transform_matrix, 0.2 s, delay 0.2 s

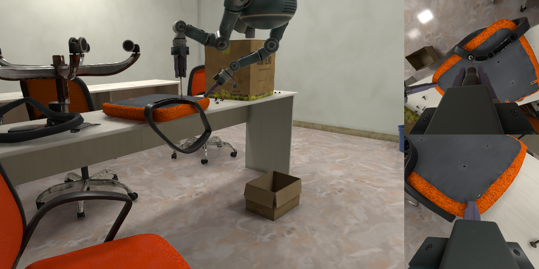R 305 131 832, 46 53 -71, 76 -65 0, 0. L 244 353 962, 0 1 -100, 28 96 1, 30. Camera -1031 1351 1075, 72 -64 -25, -67 -74 -1
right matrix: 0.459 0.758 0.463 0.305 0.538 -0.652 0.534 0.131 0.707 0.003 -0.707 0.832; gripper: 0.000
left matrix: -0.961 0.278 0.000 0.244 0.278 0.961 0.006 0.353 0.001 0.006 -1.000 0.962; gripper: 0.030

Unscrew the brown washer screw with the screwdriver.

right matrix: 0.468 0.757 0.455 0.304 0.548 -0.653 0.523 0.131 0.694 0.004 -0.720 0.822
left matrix: -0.276 0.961 -0.002 0.243 0.961 0.276 0.005 0.352 0.005 0.000 -1.000 0.963; gripper: 0.000
